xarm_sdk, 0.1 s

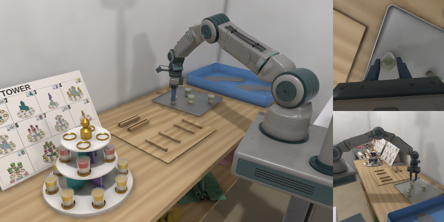R 636 -313 46, 0 -1 -100, 39 -92 1, 38. Camera 30 962 630, 41 -81 -43, -88 -47 6
arm.set_servo_cartesian([636.3, -313.4, 45.6, 179.4, 0.3, 22.8])
arm.set_gripper_position(292)

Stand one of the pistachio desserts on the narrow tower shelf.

arm.set_servo_cartesian([634.4, -298.2, 78.8, 179.4, 0.2, 22.8])
arm.set_gripper_position(254)
